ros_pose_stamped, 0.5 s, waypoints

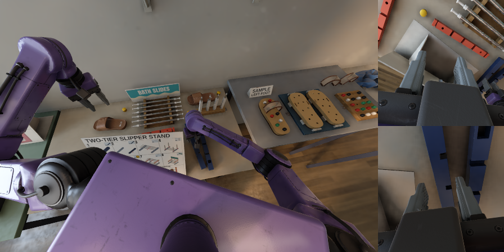R 373 75 67, 0 0 -100, 59 -80 0, 46. L 300 460 332, 0 0 -100, 77 -64 0, 46. Base. Head 17 63. Camera 110 19 749, 43 13 -89, 30 -96 0
right_pose: {position: {x: 0.3726, y: 0.0746, z: 0.0673}, orientation: {x: -0.950, y: -0.313, z: -0.001, w: 0.001}}
right_gripper: {position: 0.0455}
left_pose: {position: {x: 0.2996, y: 0.4599, z: 0.3322}, orientation: {x: 0.905, y: 0.425, z: -0.002, w: 0.001}}
left_gripper: {position: 0.0459}
base: {forward: 0.0000, left: 0.0000, turn_left: 0.000}
head: {pan: 0.300, tilt: 1.100}

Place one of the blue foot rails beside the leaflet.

right_pose: {position: {x: 0.3751, y: 0.0721, z: 0.0275}, orientation: {x: -0.951, y: -0.309, z: 0.000, w: 0.000}}
left_pose: {position: {x: 0.2996, y: 0.4604, z: 0.3319}, orientation: {x: 0.905, y: 0.425, z: -0.002, w: 0.002}}
head: {pan: 0.297, tilt: 1.099}
